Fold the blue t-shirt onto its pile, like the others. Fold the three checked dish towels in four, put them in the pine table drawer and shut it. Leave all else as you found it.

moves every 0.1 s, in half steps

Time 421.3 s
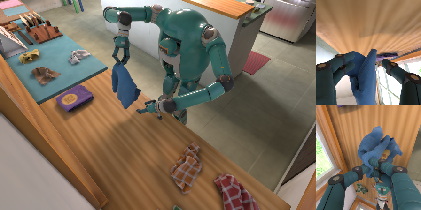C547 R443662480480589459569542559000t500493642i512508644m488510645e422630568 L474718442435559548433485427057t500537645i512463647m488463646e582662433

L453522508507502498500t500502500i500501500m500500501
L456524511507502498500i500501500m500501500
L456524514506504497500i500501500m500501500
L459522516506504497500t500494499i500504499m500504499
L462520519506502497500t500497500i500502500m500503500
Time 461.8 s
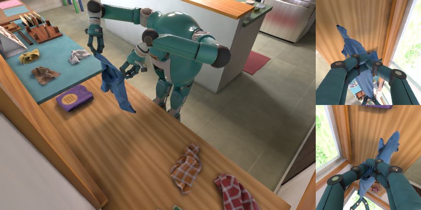C547 R411649486495583445551550571000t500488645i512503646m488502646e399631585 L459649436445583499430453446000t500503642i512494645m488495645e562615424

E500425
E500435
hold
hold
hold
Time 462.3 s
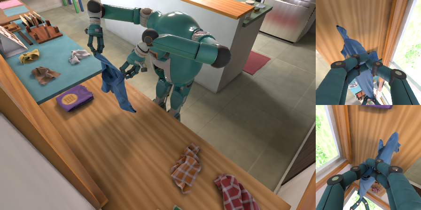C547 R411649486495583445551550571000t500488645i512503646m488502646e399631585 L459649436445583499430453446000t500503642i512494645m488495645e562615424

hold
hold
hold
hold
hold
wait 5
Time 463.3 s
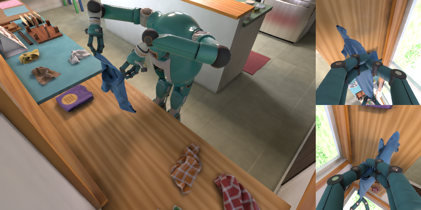C547 R411649486495583445551550571000t500488645i512503646m488502646e399631585 L459649436445583499430453446000t500503642i512494645m488495645e562615424

R500478500489504506500 L501476496496498502500e504482507
R507456496478506512500 L499452499492496506500e505476510
R511444494475506515500 L499440504492496509500e505476510
R511446491475506515500 L499444504492498509500
R511448488474506514500 L496444502492496509500
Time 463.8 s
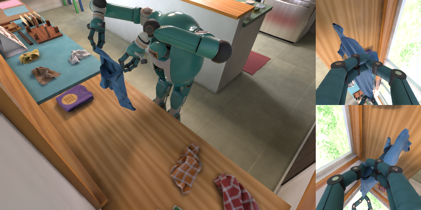C547 R413638484486572432547566559000t500489645i512503646m488502646e400628588 L458638437441580493434446447000t500503642i512494645m488495645e563610426

R512444487472504512500 L494442503492496509500
R514444488474504514500 L495442506493498507500
R512448490475504512500 L495446506493498507500
R510468493485504508500 L496466504
R503490497494502503500
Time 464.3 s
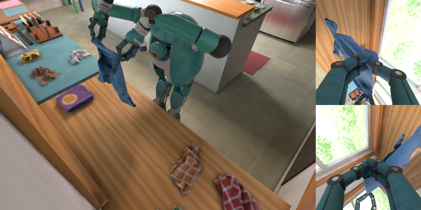C547 R416625481477553419541581541000t500489645i512503646m488502645e400626588 L457624438436576487439439449000t500503642i512494645m488495645e561606428

L500500500499500501500
hold
hold
hold
L500500500
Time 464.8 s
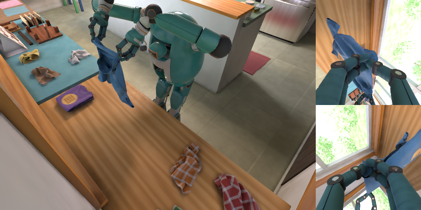C547 R416624481476553418541582541000t500489645i512503646m488502645e400626588 L457624438435575486439438450000t500503642i512494645m488495645e562606428

hold
hold
hold
R500460500 L500460500
R500442500 L500442500
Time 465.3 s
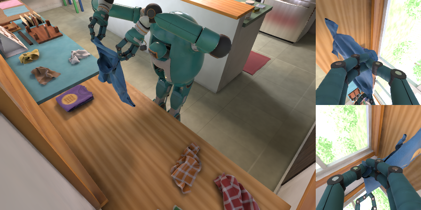C547 R416622481476553419541581541000t500489645i512503646m488502646e401625588 L456621438435575487439439449000t500503642i512494645m488495645e561605428

R500522500 L500522500
R500618500 L500618500
R499604499 L499606499e519532485
R500522500 L500522500
R501422501499500501500 L503420503
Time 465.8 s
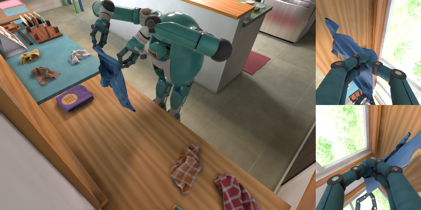C547 R416633480476553418541582541000t500489645i512503646m488502645e400631590 L456633438435575486440438450000t500503642i512494645m488495645e563608426

R503368503 L503366500
R503398503 L501398501
R500472500e504480496 L500472500
R496540496 L497538497
R499566499 L499568499
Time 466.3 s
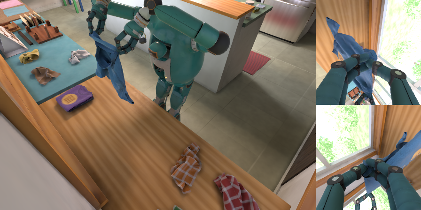C547 R416618481476553419541582541000t500489645i512503646m488502645e401623587 L456617438435575487439439449000t500503642i512494645m488495645e560603429

R501550501 L501552501
R501518501 L501518501
hold
hold
hold
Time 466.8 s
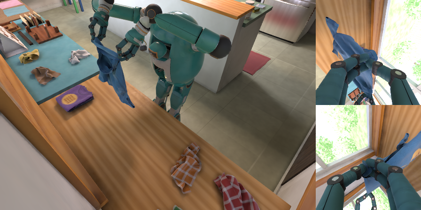C547 R416625481476553418541582541000t500489645i512503646m488502645e400626588 L456624438435575486439438450000t500503642i512494645m488495645e561606427

hold
hold
hold
hold
hold
hold
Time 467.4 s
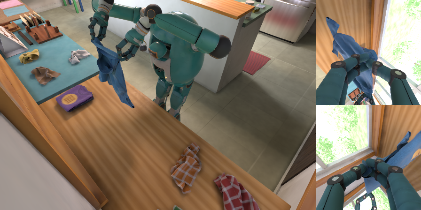C547 R416625481476553418541582541000t500489645i512503646m488502645e400626588 L456624438435575486439439450000t500503642i512494645m488495645e561606427

hold
hold
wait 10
E500487
E500462
E500438
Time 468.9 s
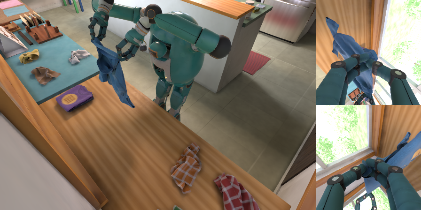C547 R416625481476553418541582541000t500489645i512503646m488502645e400626588 L456624438435575486439439450000t500503642i512494645m488495645e561606427

E500430
E500446
hold
hold
hold
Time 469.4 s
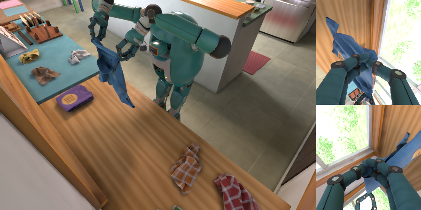C547 R416625481476553418541582541000t500489645i512503646m488502645e400626588 L456624438435575486439439450000t500503642i512494645m488495645e561606427

hold
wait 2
R503502497500500497500 L499494501
R505504491500498494500t500524487i500484491m500483491 L496488502500498500500
R505506489498498493500t500512495i500496497m500496497 L494484503
R504508490498498493500t500501500i500507500m500507500 L493486504501498499500
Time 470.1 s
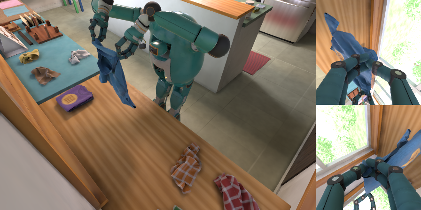C547 R417626479479553418543580541000t500489645i512504646m488504646e400627587 L456622438436575486440439449000t500503642i512494645m488495645e560605428

R504510493500498494500t500495501i500513501m500513501 L493486504
R503510494500498494500t500496501i500510501 L494484503
R501512496500498492500t500491501i500511501m500513501 L494484503499498499500
R501512499500498492500t500496500i500505500m500505500 L493484504e489484509
R500512500500498494500t500494500i500505500m500505500 L493484504
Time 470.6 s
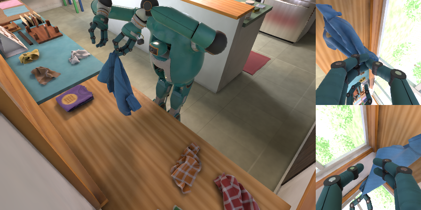C547 R418629478484554417548577542020t500482646i512518647m488518647e400630587 L454618439437576485440440448000t500503642i512494645m488495645e557602429

R500512500500498494500i500503500 L495482506500498500500
R500514500498500493500t500495500i500505500m500504500 L495482506
R499514499498498493500 L495482506
R496516502500496489500t500495500i500505500m500505500 L493484507501498499500
R493518507501496482500 L493482507
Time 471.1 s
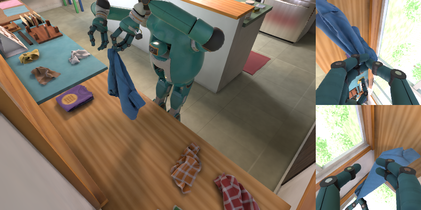C547 R417633478491555417553573542032t500475646i512524647m488524647e399633589 L452613441438577485440440447000t500503642i512494645m488495645e554600431

R488518513499496477500t500495500i500505500m500505500 L493480507500498500500
R485518516499494477500 L493478507500496500500
R482520519499494477500t500495500i500505500m500505500 L493478507
R481522520499494477500 L493478507501498499500
R484526520499494477500t500495500i500505500m500505500 L495480509501498499500
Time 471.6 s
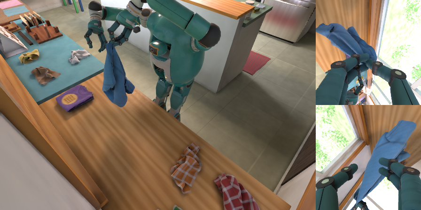C547 R414638483507555417566561545044t500469646i512530647m488530647e399639597 L450607443439577484441441445000t500503642i512494645m488495645e550597433

R485526519498494479500 L493482507500496500500
R489526514501496479500t500495500i500505500m500505500 L495484506
R493528510501496479500e503518517 L495486506500498500500
R496530504501494479500i500503500m500503500 L496490504501496499500
R499532504502492480500t500498500i500502500m500502500 L496492504
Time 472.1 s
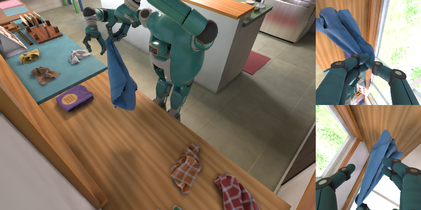C547 R412646486522552417574546549055t500463646i512535647m488535647e400645602 L449604444440578482442442443000t500503642i512494645m488495645e547594436

R500534503504492479500 L496494504500496500500
R501536501504492479500m500502500 L496492504500494500500
R501540501504494481500i500501500 L496494504
R502542504504494481500t500499500i500502500 L496494504501496499500
R502544504505492480500 L497496503501494499500
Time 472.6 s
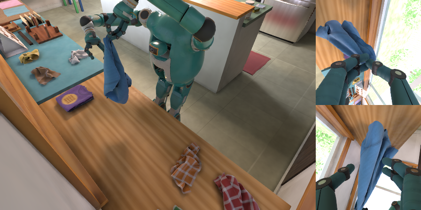C547 R413657487537549421578530555058t500462646i512537647m488537647e401654602 L448602446441578480444443440000t500503642i512494645m488495645e544592437

R503546503504492479500t500499500m500501500 L497496503
R501548501502494480500t500499500 L497498503501496499500
R500544503504494481500 L499498501501496499500
R503528503502496489500
R501510501 L500500500
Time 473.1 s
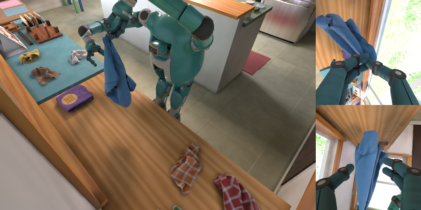C547 R413667487548545424578517560059t500461646i512538647m488537647e402662601 L447602446442579479446443438000t500503642i512494645m488495645e543591438

hold
hold
hold
hold
hold
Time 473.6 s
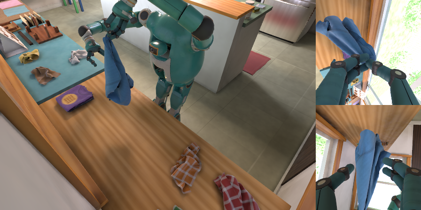C547 R413667487548545425578517560059t500461646i512538647m488537647e402663601 L447602446442579479446443438000t500503642i512494645m488495645e543591438

hold
hold
hold
hold
hold
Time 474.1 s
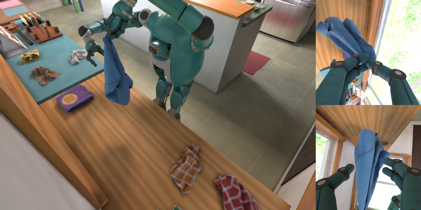C547 R413667487548545425578517560059t500461646i512538647m488537647e402662601 L447602446442579479446443438000t500503642i512494645m488495645e543591438

hold
hold
hold
hold
hold
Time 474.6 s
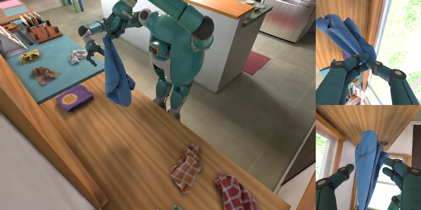C547 R413667487548545425578517560059t500461646i512538647m488537647e402662601 L447602446442579479446443438000t500503642i512494645m488495645e543591438

hold
hold
hold
hold
hold
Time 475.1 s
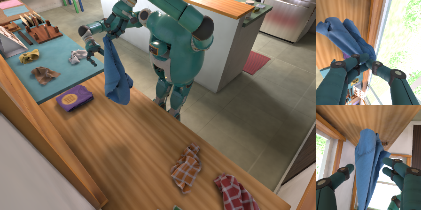C547 R413667487548545425578517560059t500461646i512538647m488537647e402662601 L447602446442579479446443438000t500503642i512494645m488495645e543591438

hold
hold
hold
hold
hold
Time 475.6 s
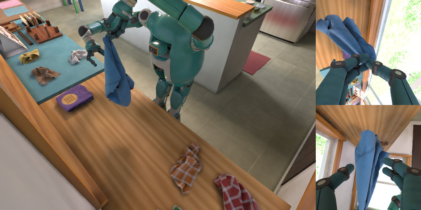C547 R413667487548545425578517560059t500461646i512538647m488537647e402662601 L447602446442579479446443438000t500503642i512494645m488495645e543591438

hold
hold
hold
hold
hold
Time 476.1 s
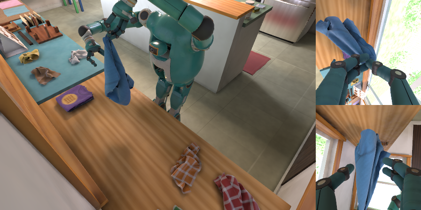C547 R413667487548545425578517560059t500461646i512538647m488537647e402662601 L447602446442579479446443438000t500503642i512494645m488495645e543591438

hold
hold
hold
hold
hold
hold
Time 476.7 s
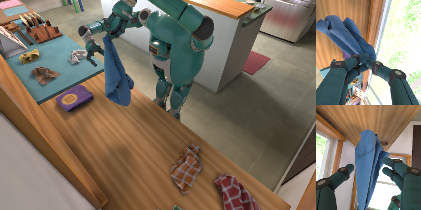C547 R413667487548545425578517560059t500461646i512538647m488537647e402662601 L447602446442579479446443438000t500503642i512494645m488495645e543591438

hold
hold
hold
hold
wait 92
L500500500499502499500
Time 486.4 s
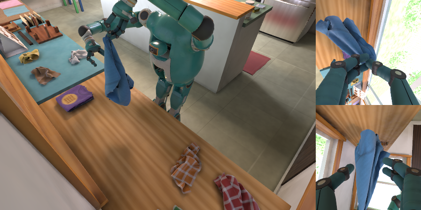C547 R413667487548545425578517560059t500461646i512538647m488537647e402662601 L447602446442579479446443438000t500503642i512494645m488495645e543591438

L500500500493512496500
R499502499 L500500500487522493500
R499502499501498499500 L500500500484526491500
R499502499t500501500i500499500m500499500 L500500500483528492500
R499502499 L499498501483530492500
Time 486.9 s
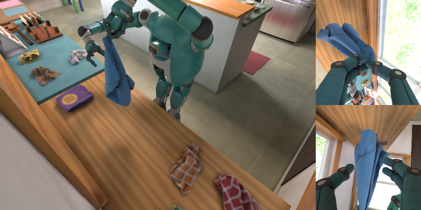C547 R413667487549545425578516561059t500461646i512537647m488537647e402663600 L447602446443580481432441457000t500503642i512494645m488494645e542592438

R499504499 L500498500484530491500
L500500500484528491500
R499502499501500499500t500501500i500499500m500499500 L500500500483528492500
R499502499 L500500500483528492500
R499504499 L500500500484528491500
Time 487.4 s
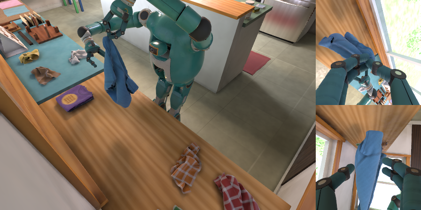C547 R413668487549545425578515561057t500462646i512537647m488536647e402663600 L447602446445582483419443486000t500503642i512494645m488494645e540593439

R499504499 L500500500484528491500
R499504499503498500500t500501500i500499500m500499500 L500500500483528492500
L499500499484528493500
R500502497 L499498499484530491500
R499504499 L500500500484530491500
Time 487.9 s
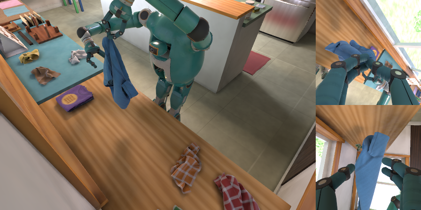C547 R413669486550546427578514562056t500463646i512536647m488536647e402663599 L447602446448584486415450518000t500503642i512494645m488494645e538593439

R499504499 L500498503483528492500
R499504499 L499500501484526493500
R500504497501500499500 L500498500486528495500
R500504497 L501500499486528495500
R501502496 L500500500484528496500i500519490
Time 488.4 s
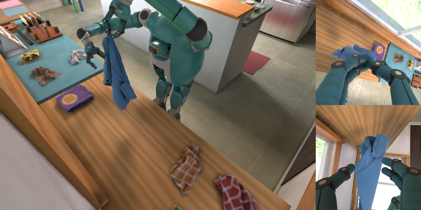C547 R412670486550546427578513562056t500463646i512536647m488536647e402664598 L447602446449585487421460546000t500503642i512494645m488494645e537593439

R501504496500498500500 L500500500484528496500
R501504496 L500500500484528496500
R501504496 L500500500486526495500
R503504494 L500500500484528493500
R503504494501500499500 L500500500486528495500
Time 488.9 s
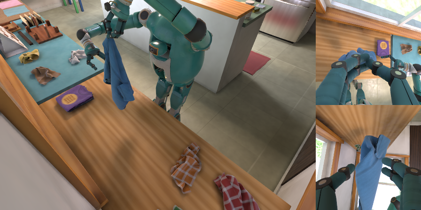C547 R413671485551546427577513562056t500463646i512536647m488536647e402664596 L447602446450586488435472571000t500503642i512494645m488494645e536594439

R503504494 L500500500484528496500
R504504493 L500500500484528496500e501496501
R504506493 L500500500486528495500
R504506493 L500498500486528495500
R504504490 L500498500484528496500
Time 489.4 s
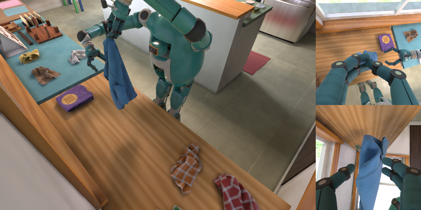C547 R414672483551546428577513562056t500463646i512536647m488536647e402665595 L447602446451586489455485588000t500503642i512495645m488494645e535594439

R504504490501500499500 L500500500484526496500t500479487
R505504491 L500500500486526495500
R505504491 L500500500486528495500m500519490
R505506491500498500500 L500500500484528496500
R505506491 L500500500483528495500i500519490
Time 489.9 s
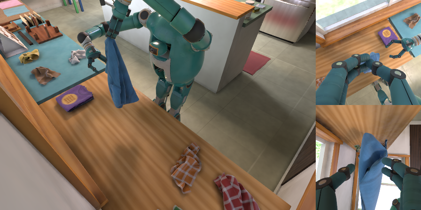C547 R415674480552546428577512563056t500463646i512536647m488536647e402666592 L447602446451587489479500598000t500503642i512495645m488494645e534594439

R505506491 L500500500486526495500
L500500500491516497500
L500500500
hold
hold
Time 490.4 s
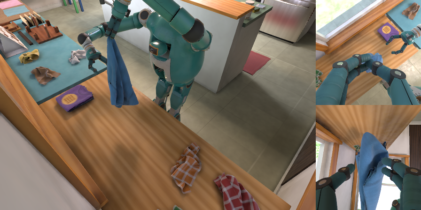C547 R416674479552547428577512563056t500463646i512536647m488536647e402666591 L447602446452587489492508599000t500503642i512497645m488494645e534594440

hold
hold
hold
hold
hold
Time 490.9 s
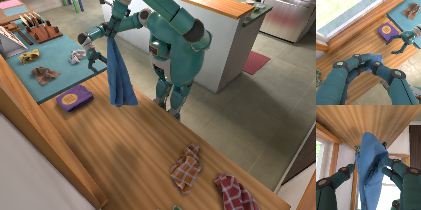C547 R416674479552546428577512563056t500463646i512536647m488536647e402666591 L447602446452587489492508599000t500503642i512497645m488494645e534594440

hold
hold
hold
hold
hold
